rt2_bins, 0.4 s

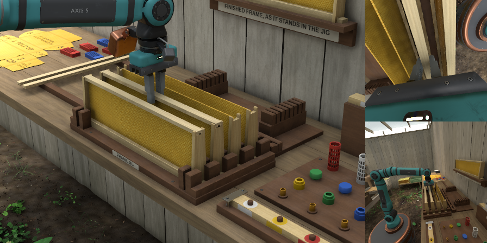R 611 -230 969, 0 -1 -100, -96 29 0, 18. Base. Camera -499 -1037 1550, 76 50 -43, 54 -84 -2

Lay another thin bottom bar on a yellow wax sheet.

0 128 128 128 128 128 128 178 128 128 128
